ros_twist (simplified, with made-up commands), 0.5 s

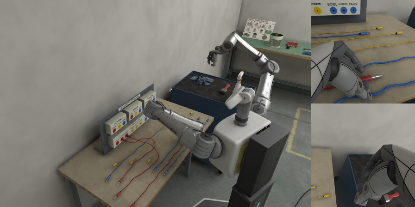R 596 -354 462, 5 16 -99, 96 -29 0, 9, tips 17 32 122, 18 69 124, 6 47 80, -10 43 72. L 441 -23 16, 20 -56 -81, -94 -35 0, 10, tips 17 -32 122, 18 -69 124, 7 -47 80, -11 -44 71. Base. Camera -469 951 1171, 67 -50 -54, -59 -80 1

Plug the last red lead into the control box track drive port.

right_twist: {linear: {x: 0.000, y: 0.000, z: 0.000}, angular: {x: 0.00, y: 0.00, z: 0.00}}
right_gripper: {position: 0.009}
right_thumb: {thumb_x: 0.000, thumb_y: 0.000, thumb_z: 0.000}
right_index: {index_x: 0.000, index_y: 0.000, index_z: 0.000}
right_middle: {middle_x: 0.000, middle_y: 0.000, middle_z: 0.000}
right_ring: {ring_x: 0.000, ring_y: 0.000, ring_z: 0.000}
left_twist: {linear: {x: 0.001, y: -0.002, z: -0.027}, angular: {x: 0.00, y: 0.00, z: 0.00}}
left_gripper: {position: 0.010}
left_thumb: {thumb_x: 0.000, thumb_y: 0.000, thumb_z: 0.000}
left_index: {index_x: -0.002, index_y: 0.000, index_z: 0.000}
left_middle: {middle_x: 0.000, middle_y: 0.000, middle_z: 0.000}
left_ring: {ring_x: 0.000, ring_y: 0.000, ring_z: 0.000}
cmd_vel: {linear: {x: 0.000, y: 0.000}, angular: {z: 0.000}}
